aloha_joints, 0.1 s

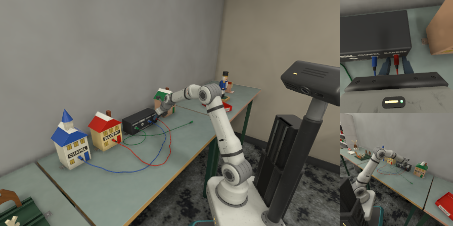R joints 57 29 89 22 29 -34, 473 -566 60, 46 -38 -81, -64 -77 0, 32. Torso joints 351. Base. Camera 421 657 673, -4 -90 -42, -100 3 2
[0.998, 0.514, 1.550, 0.389, 0.499, -0.597, 0.29, 0.351, 0.000, 0.000, 0.000]

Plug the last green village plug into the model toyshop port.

[1.000, 0.497, 1.569, 0.384, 0.494, -0.588, 0.29, 0.351, 0.000, 0.000, 0.000]
